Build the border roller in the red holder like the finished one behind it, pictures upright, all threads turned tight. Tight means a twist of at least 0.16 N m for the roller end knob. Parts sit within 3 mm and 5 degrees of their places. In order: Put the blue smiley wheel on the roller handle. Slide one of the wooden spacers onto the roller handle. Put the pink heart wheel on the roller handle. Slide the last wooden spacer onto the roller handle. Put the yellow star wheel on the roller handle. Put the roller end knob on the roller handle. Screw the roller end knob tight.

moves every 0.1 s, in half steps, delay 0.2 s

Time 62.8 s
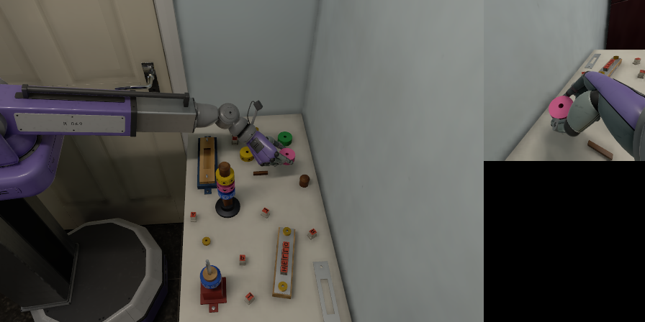C551 R531713430573565519525500403024t515514622i514574623m507532575r492528568l484530559e461677442

R460412433500522500500m500500497r500500497l500501499
R457418428499522498500
R452424421499524498500
R449438416499526498500i503484498m500501498r500501498
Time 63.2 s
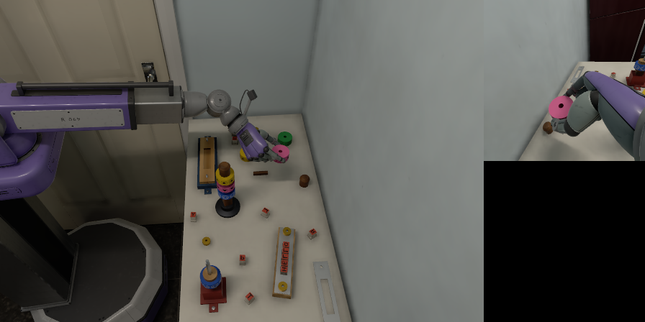C551 R524697418575566509512500401024t515515622i514574623m507531572r492528566l483531557e456662435

R444452410500528500500
R441470405500528500500
R441488400500528500500
R441502400499526498500
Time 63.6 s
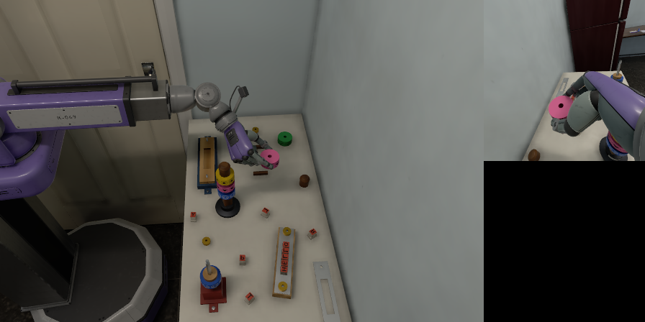C551 R514686401576565496495500400024t514515622i515575623m507532570r492529565l483531556e449654426

R441510400499526498500
R441512400500526500500
R439510399498528501500
R441508400498526501500
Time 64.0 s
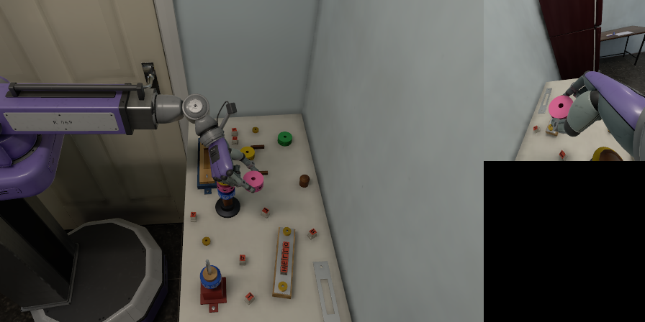C551 R502686380574565483477500403024t514515622i516575623m507532569r492529565l483531556e443655415

R441506400500526500500
R439502399500526500500
R441500400500526500500
R442500402498526501500
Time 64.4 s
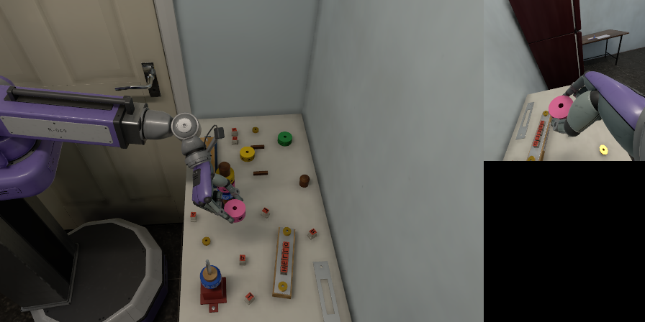C551 R490688360570565471461501408024t514515622i516575623m507532569r492529565l483531556e439656402

R447504410498524501500
R460514433498520501500
R475520459500512500500
R489514481500506500500
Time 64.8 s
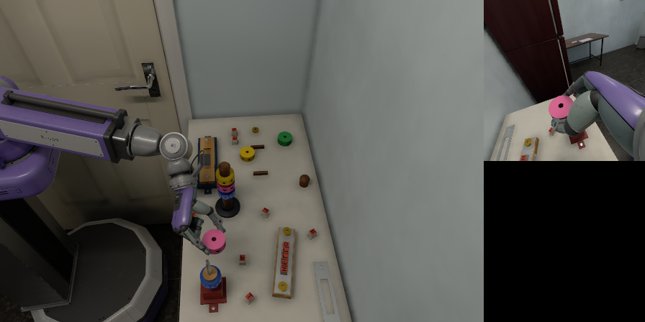C551 R479689341564565459446500416024t514515622i516575623m507532569r492529565l483531556e436657391

hold
hold
hold
hold
